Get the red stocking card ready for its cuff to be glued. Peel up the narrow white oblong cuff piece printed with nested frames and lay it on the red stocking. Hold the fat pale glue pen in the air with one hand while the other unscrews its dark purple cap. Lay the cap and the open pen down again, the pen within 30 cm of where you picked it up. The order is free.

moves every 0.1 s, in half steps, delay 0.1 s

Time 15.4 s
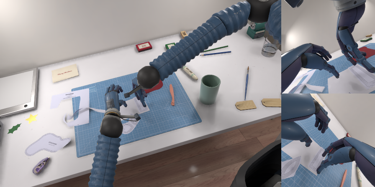C547 R478703422501600497463503593025t514501643i523552642m505530618r491531615e597609442 L456698420516571569530563428055t515494644i523424642m506423642r490423637e442707249

Rm500491487r501490488
Rm500492487r501491487
Rm500493487r502492487
Rm500496489r501493487 L503498500
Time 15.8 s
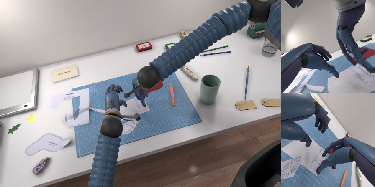C547 R478703422501600497463503593021t514500643i523552642m505521603r492519599e597609442 L456698420516571569530563428055t515494644i523424642m506423642r490423637e442707249

Rm500498491r501496489 L499508504
Rm500500493r500499492 L497516505
Rm500501494r500501494 L495518504
Rm500501494r500502494 L496514499
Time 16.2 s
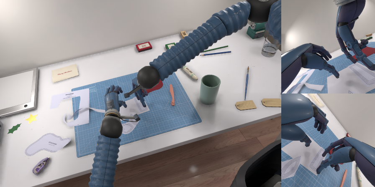C547 R477703422501600497463503593021t514500643i523552642m505520594r493515587e597609442 L455702421516571569530563428055t515494644i523424642m506423642r490423637e442708249

Rm500501494r500502495
Rm500502494r500502495 L500498500
Rm500502495r500502495 L503498502
R503496500m500502495r500502495 L503500502
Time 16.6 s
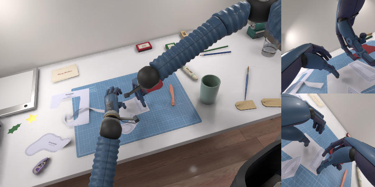C547 R477702421501600497463503593021t514501643i523552642m505522588r493518580e597609442 L455703421516571569530563428055t515494644i523424642m506423642r490423637e442709249

Rm500502495r500503495 L503500502
Rr499503495 L503498502
Rr499503496 L503498502
Rr499502496 L503500502
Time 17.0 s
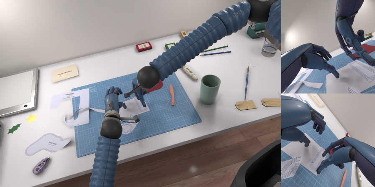C547 R478702421501600497463503593022t514501643i523552642m505524584r492521574e597609442 L455704421516571569530563428055t515494644i523424642m506423642r490423637e443709250

hold
Rr500501499
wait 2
L502496501
L503498502
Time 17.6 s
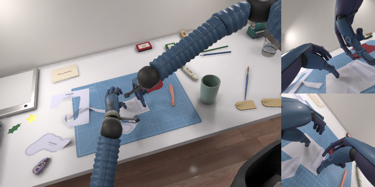C547 R478702421501600497463503593022t514501643i523552642m505524584r491523572e597609442 L455704422516571569530563428055t515494644i523424642m506423642r490423637e443709250

L505500503
L505500503
L503498502
L503498502
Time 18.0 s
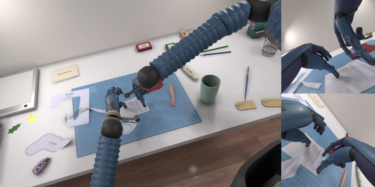C547 R478702421501600497463503593022t514501643i523552642m505524584r491523572e597609442 L455705423516571569530563428055t515494644i523424642m506423642r490423637e443710251

L503500502
L503500502
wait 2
L503500502
hold
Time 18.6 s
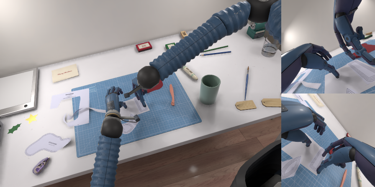C547 R478702421501600497463503593022t514501643i523552642m505524584r491523572e597609442 L455705423516571569530563428055t515494644i523424642m506423642r490423637e443710251

L503502502
L503502502
Lt499500500
L505502503
hold
L503504502
hold
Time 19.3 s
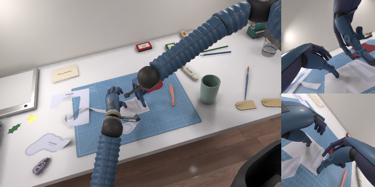C547 R478702421501600497463503593022t514501643i523552642m505524584r491523572e597609442 L455705423516571568530562428055t515493644i523424642m506423642r490423637e443710252

hold
R500502507502500501500
R498510516
R498514520 Lt499501500
R497514522502500501500 Lt499502500
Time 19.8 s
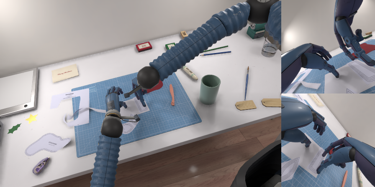C547 R477705424501600498463502593022t514501643i523552642m505524584r491523572e597611443 L455705423516571568530562428055t515493644i523424642m506423642r490423637e443710252

R496512519
R498510513 L502504504
R500504507
hold
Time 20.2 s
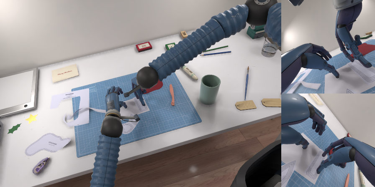C547 R476707427500600498463502593022t514501643i523552642m505524584r491523572e597613443 L455705423516571568530562428055t515494644i523424642m506423642r490423637e443710252

hold
hold
R503500500
R503504500500502500500
R503508500
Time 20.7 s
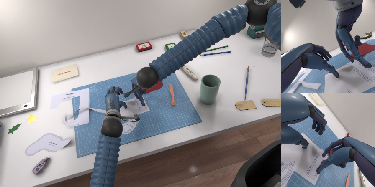C547 R476708427500600498463502593022t514501643i523552642m505524584r491523572e597613443 L455705423516571568530562428055t515494644i523424642m506423642r490423637e443710252

R503508500 L503504502
R503508500
R503508500
R502508501
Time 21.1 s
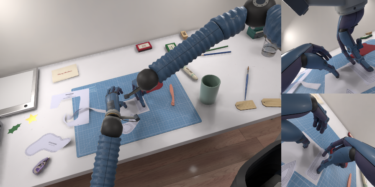C547 R476710427500600499464502593022t514501643i523552642m505524584r491523572e596614443 L455705423516571568530562428055t515494644i523424642m506423642r490423637e443710252

R503496500
hold
hold
hold
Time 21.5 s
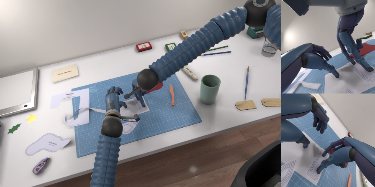C547 R476710427500600498464502593022t514501643i523552642m505524584r491523572e596614443 L455705423516571568530562428055t515493644i523424642m506423642r490423637e443710252

Lt499502499
hold
R502498501
R502500501
R503504500
R503506500
hold
L504504505
hold
Lt499503499
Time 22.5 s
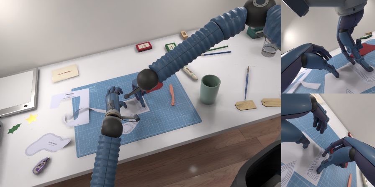C547 R476710428500600498464502593022t514500643i522551641m505524584r491523572e596615443 L455705423516571568530562428055t515493644i523424642m506423642r490423637e443710252

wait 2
Rt501512501
Rt503524502
Rt505538503
Rt506540501 Lt499504499
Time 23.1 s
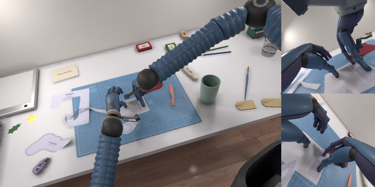C547 R476710427501600498464502593012t515512644i523553642m505524583r491523572e596614443 L455705424516571568530562428054t514493644i523424642m506423642r490423637e443710252

Rt506540499 Lt500504499
Rt507544496 L503504502
R500510503t508543493 L503506502t501506499
Rt508543490
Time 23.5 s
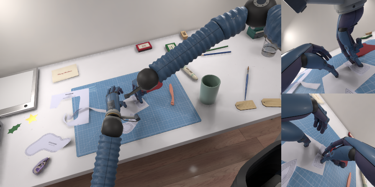C547 R476710427501600498463502593000t517541645i523555643m505524583r491523572e596614443 L455705424516571569530563428053t514492644i523424642m506423642r490423637e443710252

Rt508542486 Lt501507499
Rt507536488 Lt502507499
Rt505523492 Lt502508499
Rt504517495
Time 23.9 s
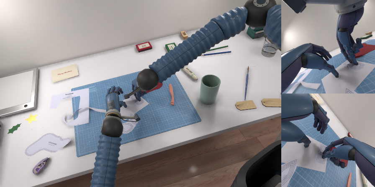C547 R476710427500600499464501593000t518549644i524560643m505524583r491523572e596614443 L455705424516571568530563428053t514492644i523424642m506423642r490423637e443710252

Rt504515496 Lt502509498
hold
hold
Lt502509498
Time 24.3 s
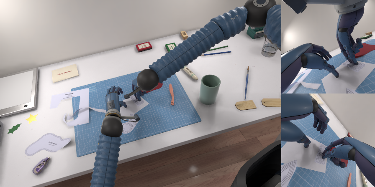C547 R476710427500600499464501593000t518548644i524559644m505524583r491523572e596614443 L455705424516571568530563428054t514492644i523424642m506423642r490423637e443710252

hold
Lt502510498
R504506501
R504502501
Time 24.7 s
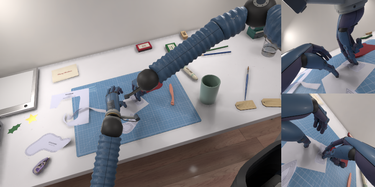C547 R476710427500600499464501593000t518548644i524559644m505524583r491523572e596614443 L455705424516571569530563428054t515493644i523424642m506423642r490423637e443710252

R503496500
R503490500 Lt502511498
R503482500t504515496
R504476498
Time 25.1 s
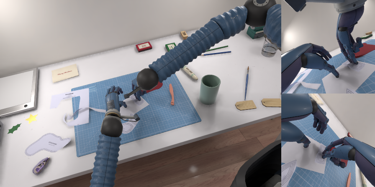C547 R476708427500600499464501593000t519549644i525561645m505524583r491523572e597613443 L455705424516571568530562428055t515493644i523424642m506423642r490423637e443710252

R503472495
R503472495
R502468497 Lt501511497
R502466497
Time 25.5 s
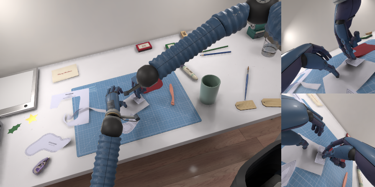C547 R476703427500600498464502593000t519549643i525561645m505524583r491523572e598610443 L455705424516571568530563428055t515493644i523424642m506423642r490423637e443710252

R502464497
R504466498
R511464512500504500500
R520466531500508500500
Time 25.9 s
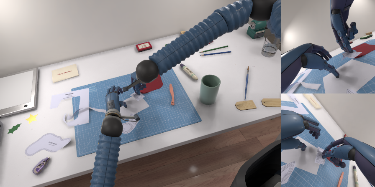C547 R477696427500600499465502593000t519549643i525561645m505524583r491523572e599606443 L455705424516571569530563428055t515494644i523424642m506423642r490423637e443710252

R532478559500512500500
R543496582500516500500 L506508502t500511497
R549508593501518498500
R548510595501518498500
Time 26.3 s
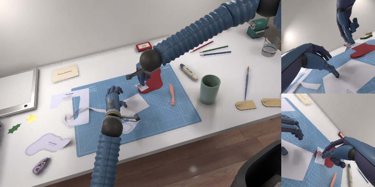C547 R485695442501600499475501597000t519549643i525561645m505524583r491523572e608606447 L455705424516571569530563428055t515494644i523424642m506423642r490423637e443710252

R544508590500518500500
R543506584500518500500
R538506571500514500500 L504508501
R530504555500510500500
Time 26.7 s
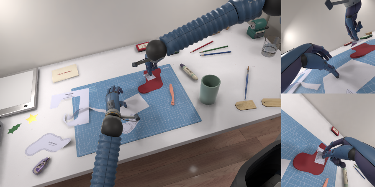C547 R493696458501600498486502599000t519549643i525561645m505524583r491523572e614608450 L455705424516571568530563428055t515494644i523424642m506423642r490423637e443710252

R519502533500506500500
hold
hold
hold
hold
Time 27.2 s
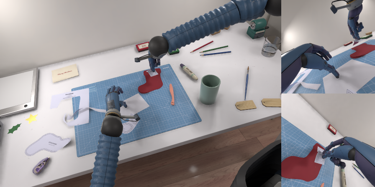C547 R495697464501600498489502599000t519549643i525561645m505524583r491523572e618609451 L455705424516571568530563428055t515494644i523424642m506423642r490423637e443710252

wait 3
R499508494500512500500e476504493
R499520492502524501500
R497530490502530501500
R499532492500532500500
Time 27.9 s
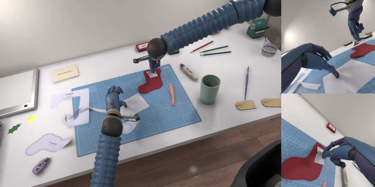C547 R495700463500600499500501600000t519549643i525561645m505524583r491523572e613610450 L455705424516571569530563428055t515494644i523424642m506423642r490423637e443710252

R499528492500528500500
R497520493502522501500 Lt500511496
hold
R502500497500504500500
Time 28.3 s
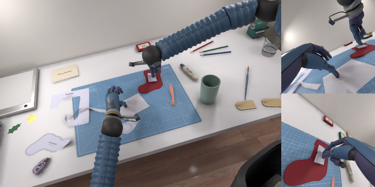C547 R494706462499600499518501598000t519549643i525561645m505524583r491523572e608614449 L455705424516571568530563428055t515494644i523424642m506423642r490423637e443710252

hold
R503498500
hold
Lt500512496
